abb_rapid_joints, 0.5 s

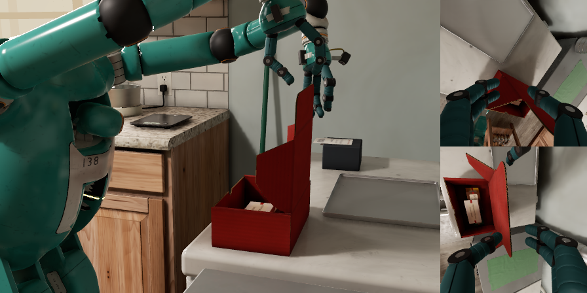R joints 120 32 -63 58 81 -100 52, 613 -26 341, 37 -1 -93, 93 -1 37, 37, tips 0 -28 145, 12 27 146, -12 27 147. L joints 102 49 -58 61 -82 90 -23, 632 143 246, 16 -32 -93, 48 -80 36, 46, tips 0 32 145, 12 -31 146, -12 -31 146. Torso joints 462. Base. Camera 774 -1059 435, -29 93 -23, 95 30 -1
T_ROB_R: MoveAbsJ [120.2,31.7,-62.8,58.0,81.0,-99.6,52.1], vmax, fine, tool0;
T_ROB_R: g_MoveTo 37.3;
T_ROB_R: Set_thumb [0.0,-27.5,145.2];
T_ROB_R: Set_index [11.5,26.8,146.2];
T_ROB_R: Set_middle [-11.5,27.0,146.8];
T_ROB_L: MoveAbsJ [102.1,48.9,-57.6,61.1,-82.5,89.6,-22.9], vmax, fine, tool0;
T_ROB_L: g_MoveTo 45.8;
T_ROB_L: Set_thumb [0.0,31.9,145.2];
T_ROB_L: Set_index [11.5,-31.2,146.4];
T_ROB_L: Set_middle [-11.5,-30.7,146.3];
Set_torso [461.8];
Set_base [0.0,0.0,0.0];

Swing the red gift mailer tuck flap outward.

T_ROB_R: MoveAbsJ [117.1,34.9,-65.2,68.2,79.1,-94.7,58.4], vmax, fine, tool0;
T_ROB_R: g_MoveTo 27.0;
T_ROB_R: Set_thumb [0.0,-22.1,145.3];
T_ROB_R: Set_index [11.5,21.5,146.4];
T_ROB_R: Set_middle [-11.5,20.2,146.8];
T_ROB_L: MoveAbsJ [102.0,48.9,-57.7,61.0,-82.5,89.6,-23.0], vmax, fine, tool0;
T_ROB_L: g_MoveTo 45.6;
T_ROB_L: Set_thumb [0.0,32.6,144.9];
T_ROB_L: Set_index [11.5,-31.6,146.4];
T_ROB_L: Set_middle [-11.5,-30.5,145.9];
Set_base [0.2,0.2,0.0];
